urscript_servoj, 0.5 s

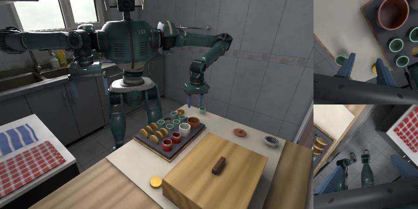R joints 104 55 -95 124 -79 91 -111, 368 -200 245, 0 0 -100, -1 -100 0, 110. L joints 73 75 -93 130 -106 78 48, 321 291 90, 0 0 -100, -14 -99 0, 47. Torso joints 422. Base. Camera 1050 -77 534, -86 19 -48, 23 97 -3
servoj([1.8217, 0.9598, -1.6571, 2.1579, -1.3870, 1.5923, -1.9399]) # right
rq_move(0) # right
servoj([1.2761, 1.3177, -1.6303, 2.2659, -1.8512, 1.3527, 0.8441]) # left
rq_move(145) # left
set_torso([0.422])
set_base([0.000, 0.000, 0.0000])

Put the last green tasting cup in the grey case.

servoj([1.8216, 0.9592, -1.6574, 2.1571, -1.3873, 1.5926, -1.9402]) # right
servoj([1.1870, 1.5482, -1.6610, 2.2594, -1.8948, 1.2181, 0.8440]) # left
set_base([0.000, 0.000, -0.0003])
